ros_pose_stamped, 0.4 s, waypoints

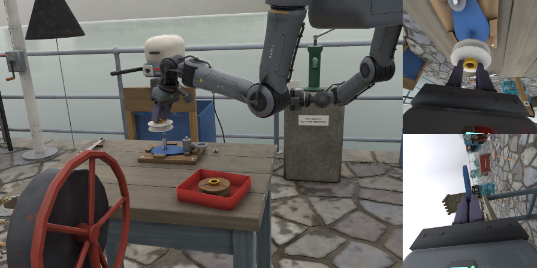R 566 -239 106, 80 60 0, 0 0 -100, 8. L 546 360 148, 43 10 -90, -22 98 0, 31. Base. Camera -642 1015 507, 78 -55 -30, -59 -81 -6
right_pose: {position: {x: 0.5655, y: -0.2387, z: 0.1058}, orientation: {x: -0.632, y: 0.316, z: -0.316, w: 0.633}}
right_gripper: {position: 0.0079}
left_pose: {position: {x: 0.5458, y: 0.3602, z: 0.1478}, orientation: {x: -0.106, y: 0.969, z: 0.027, w: 0.222}}
left_gripper: {position: 0.0313}
base: {forward: 0.0000, left: 0.0000, turn_left: 0.000}

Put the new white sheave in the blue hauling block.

right_pose: {position: {x: 0.5667, y: -0.2383, z: 0.1071}, orientation: {x: -0.630, y: 0.315, z: -0.318, w: 0.635}}
right_gripper: {position: 0.0000}
left_pose: {position: {x: 0.5410, y: 0.3538, z: 0.1438}, orientation: {x: -0.101, y: 0.969, z: 0.026, w: 0.223}}
left_gripper: {position: 0.0214}
base: {forward: 0.0000, left: 0.0002, turn_left: 0.000}
